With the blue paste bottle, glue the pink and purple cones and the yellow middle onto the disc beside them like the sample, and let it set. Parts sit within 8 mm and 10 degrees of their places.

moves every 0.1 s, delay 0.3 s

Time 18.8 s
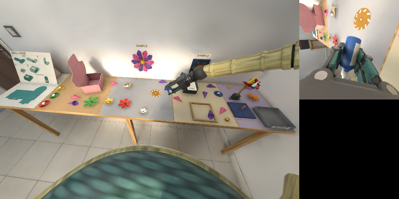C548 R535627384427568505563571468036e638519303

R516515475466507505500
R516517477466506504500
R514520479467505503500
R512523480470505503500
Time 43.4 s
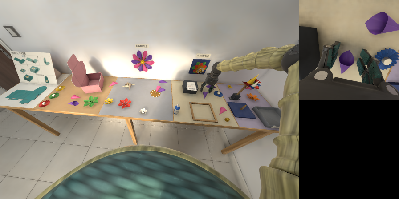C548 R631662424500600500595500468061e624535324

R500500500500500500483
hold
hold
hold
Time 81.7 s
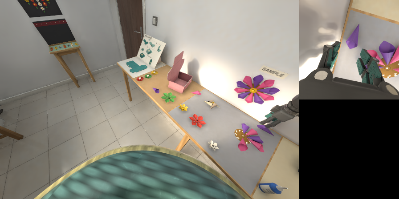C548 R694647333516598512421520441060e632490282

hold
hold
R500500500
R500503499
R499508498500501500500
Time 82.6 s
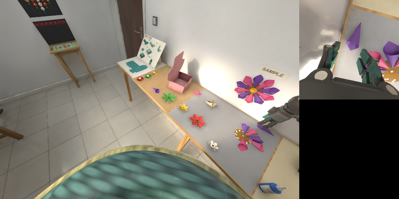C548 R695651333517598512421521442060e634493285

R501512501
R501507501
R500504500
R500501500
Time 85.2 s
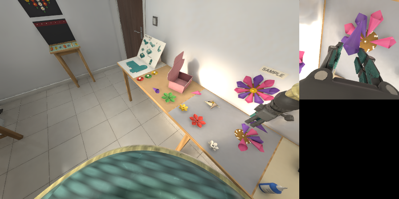C548 R657637329517598513421522442045e607473284

R489522505
R496514503
R499506501
hold
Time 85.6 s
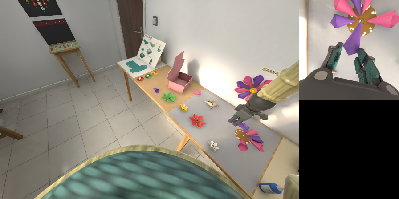C548 R641647334517598512422521441045e599478296

hold
R501504500
R502509501
R504513501
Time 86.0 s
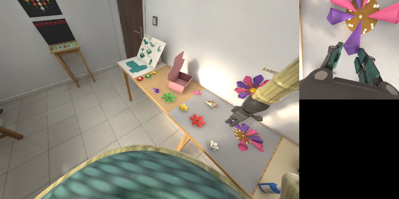C548 R640651335516598513422520441045e601481299

R504515501
R503514501
R502513501
R501510502
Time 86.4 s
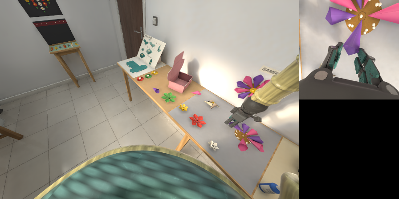C548 R641654335516598512422520441045e603484300

R501507501
R500504500
hold
hold
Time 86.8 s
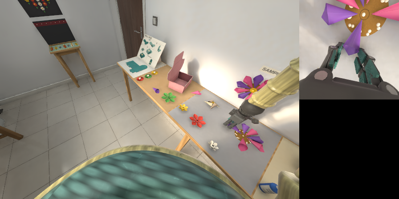C548 R642660336516598513422520441045e606488304

R500501500500500500506
hold
hold
hold
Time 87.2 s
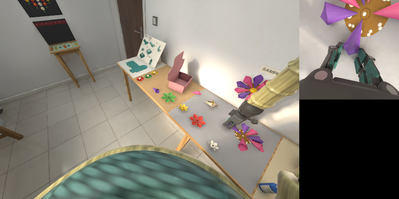C548 R642661336516598513422521441045e607489304

hold
hold
R498494500
R497487500
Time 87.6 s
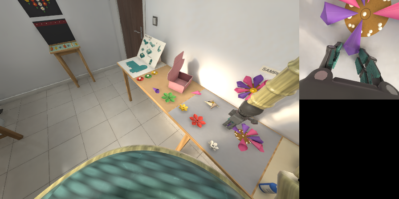C548 R642661336516598512422520441051e607489304

R494476504500499500500
R491469510499498500503
R489468527498496500500e474482495
R487472543498493501506e475490502
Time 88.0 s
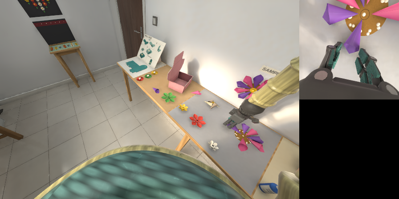C548 R641657336516598513422520441051e605487303

R487478553497490501500e477498510
R486483556496488501503
R485487558495484502500
R486490558495480503500
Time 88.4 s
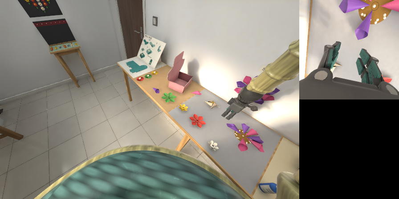C548 R636645350514598511427518434058e595480301

R487492559495476503500
R487495559495474504500
R486499559496476504500e519528517
R487503558497479503500e516532521
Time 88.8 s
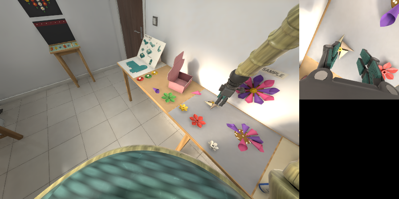C548 R630640375509599506446510416060e590484308

R489509555498484503500
R489515550499488502500
R492519539500491501500
R494520527501494501500
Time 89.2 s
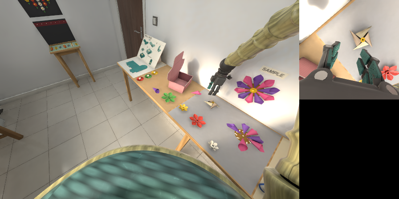C548 R624640401502600501477501403060e596496316

R497517514
R499512506501499500500
R499506502
hold
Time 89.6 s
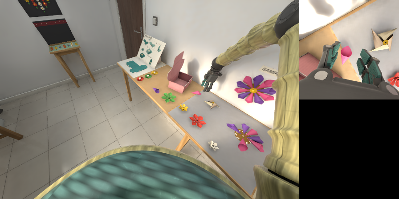C548 R621648416500600500489500401060e597511326

hold
hold
R500505499500501500500
R499511498
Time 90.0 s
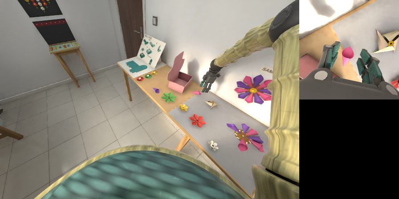C548 R621650417500600500490500401060e597514328

R499517498500501500500
R499520499
R499519499
R500516500
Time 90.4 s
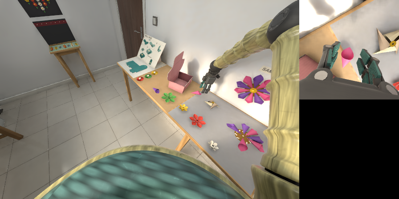C548 R620653416500600500489500401060e597515328

R500510500
R499506499
R499503500
hold
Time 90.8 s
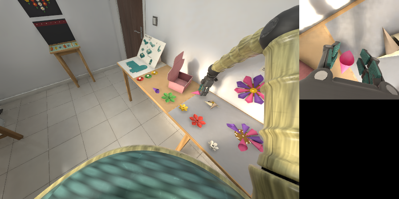C548 R620661416500600500488500401060e597520331

hold
R500499499500500500483
hold
hold
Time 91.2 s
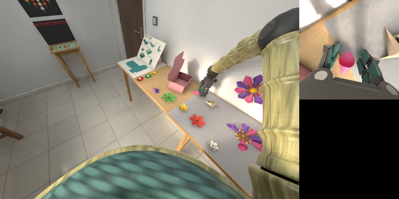C548 R620662416500600500488500401060e597521332

hold
hold
R500500500500500500497
hold
hold
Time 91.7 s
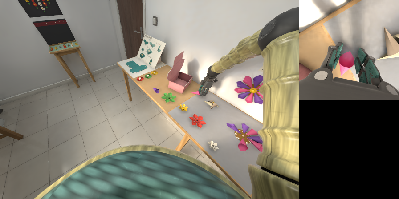C548 R620662416500600500488500401045e597521331

R499494500e503496497
R500486499
R501474496500497500500
R502465490500493500500
R508463476500483500500
R514468460500473500500
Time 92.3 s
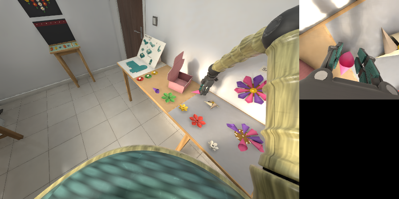C548 R620659415500600500489500401045e598519330

R520476451500468500500
R524482447499466500500e540473455
R526488446499465500500e544480453
R527492445499465500500e543484451
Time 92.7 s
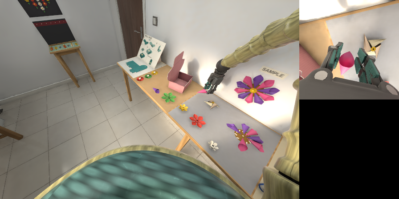C548 R625644403500600501519501402045e604505319

R529495444499465500500e543489451
R529498445499465500500e542493450
R529503446499465499500e542499450
R529507446500466499500e541504450
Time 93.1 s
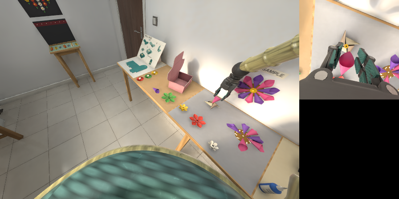C548 R637639380500600501566501425045e622495299

R529512449500467500500e538509453
R526517454499469500500e534514460
R519522466499476499500e526516474
R513523478499485499500
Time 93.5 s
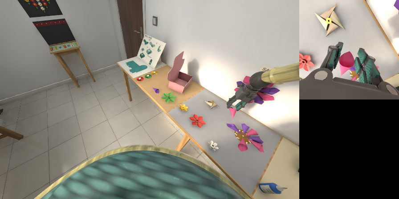C548 R649640356500600501595501468045e640494277

R506520489499492500500
R503513495
R501506498
R499501499500500499500
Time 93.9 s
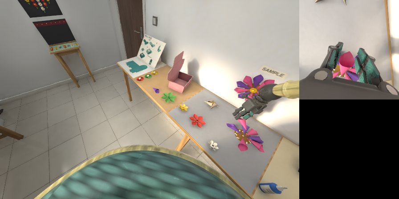C548 R657649343500600500600500499045e652500264

hold
R499499501
hold
hold
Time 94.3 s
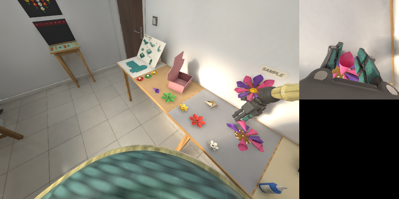C548 R658652342500600500600500500045e653502265

R499504502
R499508504
R499511505
R500513504
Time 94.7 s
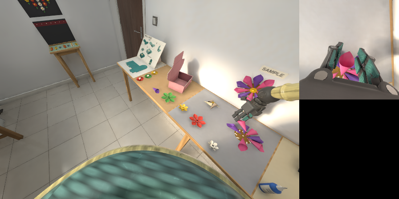C548 R658652343500600500600500500045e653501265

R500513501
R499511500
R499508500
R500506500
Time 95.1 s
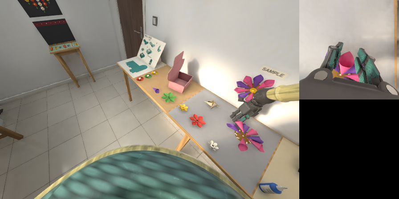C548 R658658344500600500600500500045e653504269

R500503500
R499502500
hold
R499500500500500500506
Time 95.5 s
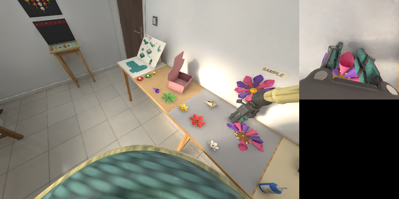C548 R658661344500600500600500500045e653507272

hold
hold
hold
hold
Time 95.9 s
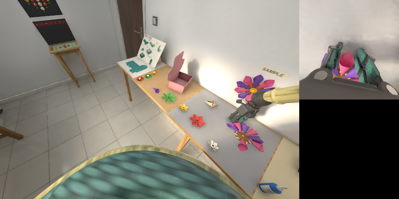C548 R657662344500600500600500500049e653507272

R500499500
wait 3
R499493500e502498494
R499486499500501500500
R500474497500506500500
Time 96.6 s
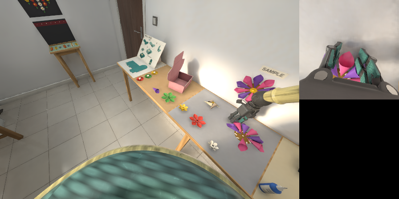C548 R658662344500600500600500500051e653507272

R501465493499512499500
R503463488497521498500
R504470483496530498500e478470495
R506477481497534497500e475472500
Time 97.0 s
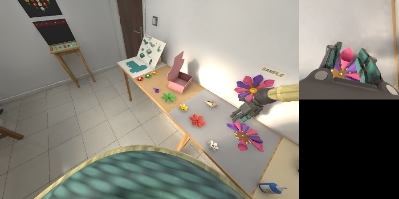C548 R658654343500600500600500494051e652504268

R507482479497535496500e472474505
R506485478497535496500e471476509
R506486477497534495500e470478511
R507488477497534494500e470480512
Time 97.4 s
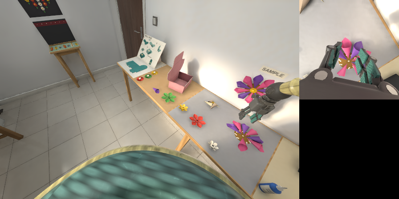C548 R660642336503600496587495452051e643490266

R507490476498535494500e470483514
R507491476498534494500e469485516
R507493476498534493500e470488518
R507495475498534492500
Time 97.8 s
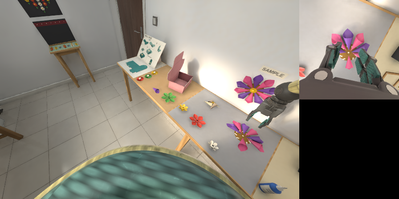C548 R664636326507599489550487415051e631481269

R507497475499534492500
R507499475500533491500
R507501475500533491500
R507504474500534490500
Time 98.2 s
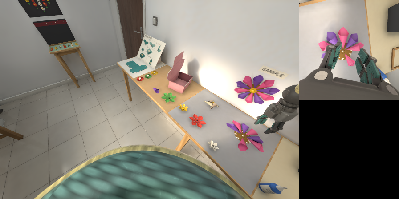C548 R667633315511598483499483401051e618475277

R507508474500533490500e480509529
R506512474500531490500e486513529
R506516474501529490500e489517530
R505521478501524491500e495521529
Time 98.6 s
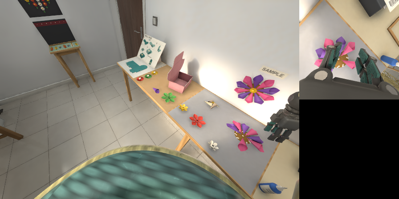C548 R670634304515596477449488415051e607475287

R503523484500518493500e500522525
R501520491500510496500
R500514496
R499506499
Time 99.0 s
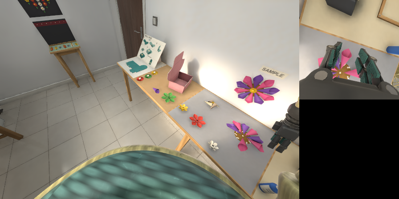C548 R673642294517594472419498442051e603482299

hold
R499499501500500500500
hold
hold
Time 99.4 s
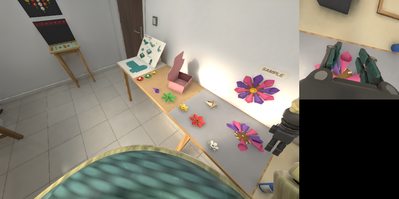C548 R673648292518594471415500447051e604488304

hold
R499505500
R499511501
R499517501500501500500
R499520501
